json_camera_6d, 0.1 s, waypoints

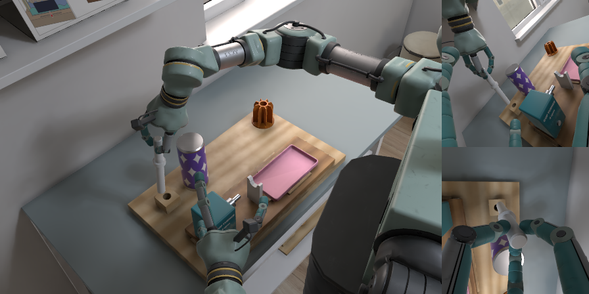R -149 -8 1018, -32 63 71, -26 -78 57, 16, tips 0 -16 146, 13 7 146, -15 8 146. L 2 111 844, -3 -67 74, 100 -2 2, 142, tips 0 82 147, 71 -41 147, -71 -41 147. Base. Camera 989, -5 -69 -72
{"right": {"position": [-0.149, -0.008, 1.018], "rotation": [-0.912, 0.000, -0.410, -0.257, -0.779, 0.572], "gripper": 0.016, "thumb": [0.000, -0.016, 0.146], "index": [0.013, 0.007, 0.146], "middle": [-0.015, 0.008, 0.146]}, "left": {"position": [0.002, 0.111, 0.844], "rotation": [-0.002, -0.740, -0.673, 1.000, -0.020, 0.019], "gripper": 0.142, "thumb": [0.000, 0.082, 0.147], "index": [0.071, -0.041, 0.147], "middle": [-0.071, -0.041, 0.147]}, "base": [0.000, 0.000, 0.000]}

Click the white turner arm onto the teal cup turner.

{"right": {"position": [-0.125, -0.047, 1.004], "rotation": [-0.907, -0.246, -0.341, -0.081, -0.695, 0.715], "gripper": 0.002, "thumb": [0.000, -0.002, 0.138], "index": [-0.006, -0.004, 0.134], "middle": [0.006, -0.003, 0.133]}, "left": {"position": [0.002, 0.110, 0.844], "rotation": [-0.001, -0.740, -0.672, 1.000, -0.019, 0.020], "gripper": 0.142, "thumb": [0.000, 0.082, 0.147], "index": [0.071, -0.041, 0.147], "middle": [-0.071, -0.041, 0.147]}, "base": [0.000, 0.000, 0.000]}
